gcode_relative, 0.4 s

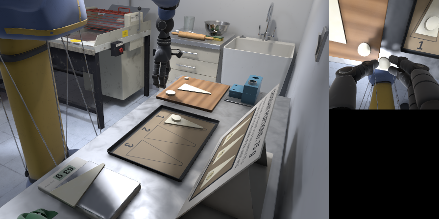R 640 -100 104, 0 0 -100, -15 -99 0, 24, tips 0 -25 176, 15 20 177, -15 22 178. Camera 838 -1181 549, -15 87 -47, 98 19 4

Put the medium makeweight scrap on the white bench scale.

G91 G1 X-19.3 Y-107.8 Z0.0 A-0.2 B-0.2 C-1.5 S8.0
M100 (index) 0.0 -1.2 -0.7
M100 (middle) 0.0 -1.1 -0.2
